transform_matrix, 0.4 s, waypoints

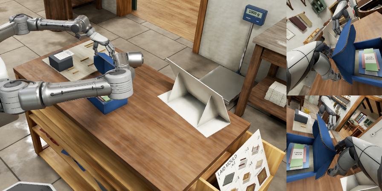R 744 -112 210, 7 14 -99, 58 80 16, 68, tips 12 9 134, 25 93 135, 6 93 135, -11 94 131. L 748 121 208, 6 -15 -99, -55 82 -16, 68, tips 12 -9 134, 25 -93 135, 6 -93 135, -11 -93 131. Base. Camera -164 -1187 1189, 54 56 -63, 75 -67 5
right matrix: -0.809 0.583 0.074 0.744 0.587 0.797 0.143 -0.112 0.024 0.159 -0.987 0.210; gripper: 0.068; thumb: 0.012 0.009 0.134; index: 0.025 0.093 0.135; middle: 0.006 0.093 0.135; ring: -0.011 0.094 0.131
left matrix: -0.834 -0.548 0.061 0.748 -0.550 0.822 -0.150 0.121 0.032 -0.159 -0.987 0.208; gripper: 0.068; thumb: 0.012 -0.009 0.134; index: 0.025 -0.093 0.135; middle: 0.006 -0.093 0.135; ring: -0.011 -0.093 0.131
base: 0.000 0.000 0.000

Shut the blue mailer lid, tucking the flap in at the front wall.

right matrix: -0.562 0.816 0.133 0.727 0.827 0.550 0.121 -0.100 0.025 0.178 -0.984 0.210; gripper: 0.058; thumb: 0.013 0.015 0.134; index: 0.025 0.086 0.135; middle: 0.007 0.087 0.135; ring: -0.011 0.088 0.131
left matrix: -0.591 -0.796 0.129 0.733 -0.806 0.577 -0.130 0.109 0.029 -0.181 -0.983 0.209; gripper: 0.059; thumb: 0.013 -0.014 0.134; index: 0.025 -0.086 0.135; middle: 0.006 -0.088 0.136; ring: -0.011 -0.087 0.131
